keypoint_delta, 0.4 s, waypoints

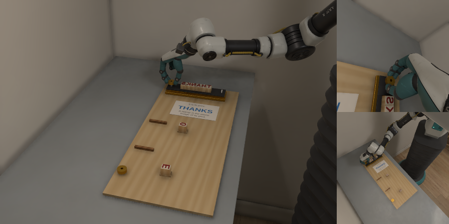R 19 602 1171, 0 100 0, -83 0 56, 18, tips 15 30 124, 24 62 125, 7 63 125, -10 43 56, -22 41 51. Base. Camera 654, 1 53 85, 100 -1 0

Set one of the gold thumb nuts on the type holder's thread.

R500503501485500507512500491t502516495i498491497m499492497r500500500l500500500 B500500500
